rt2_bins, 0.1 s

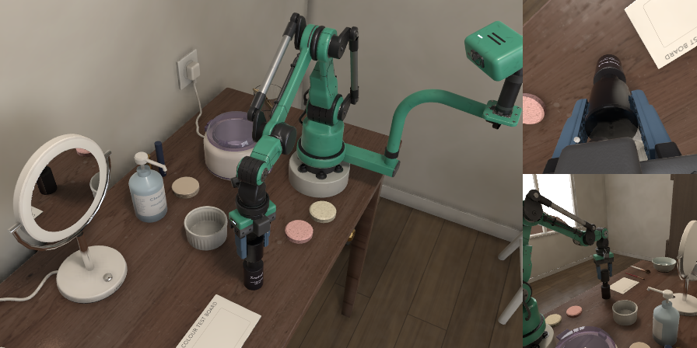R 349 18 110, 0 0 -100, 91 -42 0, 39. Camera 898 338 831, -66 -37 -65, -49 87 0

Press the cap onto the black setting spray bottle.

0 128 128 125 128 128 128 158
